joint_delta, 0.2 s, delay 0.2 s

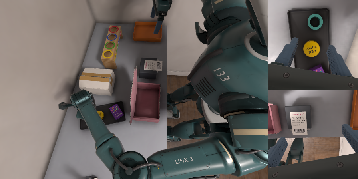R joints 104 83 -73 136 -73 103 -134, 305 -302 318, 17 3 -98, 17 -99 0, 110. L joints 88 21 -101 68 -99 68 -130, 617 123 121, 26 0 -96, 0 -100 0, 59. Torso joints 401. Base. Camera 328 267 756, 9 -41 -91, -99 -10 -5

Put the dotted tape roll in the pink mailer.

L474479496455485463488500 B500500500
